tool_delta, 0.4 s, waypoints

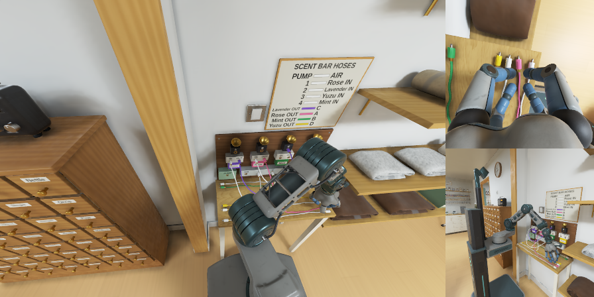R 538 759 415, 31 95 8, -46 22 -86, 28, tips 0 -23 157, 23 0 158, 0 23 157, -23 0 157. Base. Camera 810, 0 66 75, 100 0 0

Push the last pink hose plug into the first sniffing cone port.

R500499503500500500501t500500500i500500500m500500500r500500500 B500500500
